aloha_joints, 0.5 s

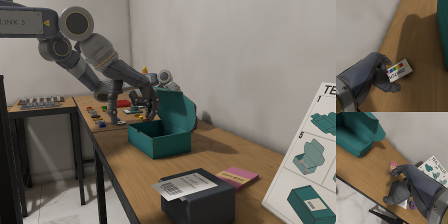R joints 68 96 -90 97 101 -52 -8, 514 -252 955, 1 -1 -100, 81 59 1, 73, tips 15 3 124, 24 91 125, 7 91 125, -10 40 66, -21 39 59. L joints 55 52 -59 67 60 -64 -24, 593 342 786, -2 -5 -100, -94 34 0, 48, tips 15 -4 124, 15 -90 125, 6 -44 74, -10 -40 66, -21 -39 60. Torso joints 514. Base. Camera 692 -899 1095, -14 97 -20, 99 14 -3
[0.958, 0.899, -1.026, 1.167, 1.045, -1.121, -0.424, 0.50, 0.015, -0.004, 0.124, 0.015, -0.090, 0.125, 0.006, -0.044, 0.074, -0.010, -0.040, 0.066, -0.021, -0.039, 0.060, 1.186, 1.683, -1.569, 1.698, 1.758, -0.907, -0.148, 0.76, 0.015, 0.003, 0.124, 0.024, 0.091, 0.125, 0.007, 0.091, 0.125, -0.010, 0.040, 0.066, -0.021, 0.039, 0.059, 0.514, 0.000, 0.000, 0.000]

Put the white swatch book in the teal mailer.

[0.954, 0.881, -1.026, 1.150, 1.041, -1.101, -0.443, 0.37, 0.015, -0.013, 0.124, 0.015, -0.079, 0.125, 0.006, -0.044, 0.074, -0.010, -0.040, 0.065, -0.021, -0.039, 0.060, 1.186, 1.683, -1.569, 1.698, 1.759, -0.908, -0.148, 0.76, 0.015, 0.003, 0.124, 0.024, 0.091, 0.125, 0.007, 0.091, 0.125, -0.010, 0.040, 0.067, -0.021, 0.039, 0.059, 0.514, 0.000, 0.000, 0.000]
